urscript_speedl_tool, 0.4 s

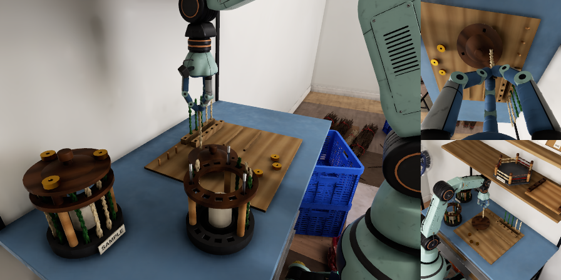R -30 249 680, -1 100 0, -61 -1 80, 2, tips 0 -6 145, 9 4 146, -11 5 146. Base. Camera 1258, 0 47 88, 100 0 0

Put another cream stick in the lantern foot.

speedl(in_tool([0.037, -0.154, -0.030, -0.01, 0.01, -1.17]), a=5)
rq_move(255)
set_thumb([0.000, 0.000, 0.000])
set_index([0.000, 0.000, 0.000])
set_middle([0.000, 0.000, 0.000])
set_base([0.000, 0.000, 0.000])
